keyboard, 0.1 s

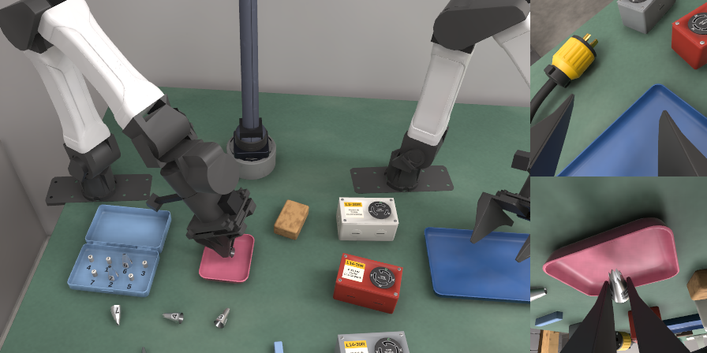R -63 743 527, 51 84 -18, 33 0 94, 15. L 366 669 483, -49 55 -68, -56 40 73, 75. Camera 1579, 1 73 68, 100 -1 0

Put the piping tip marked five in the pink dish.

R> f6 x2
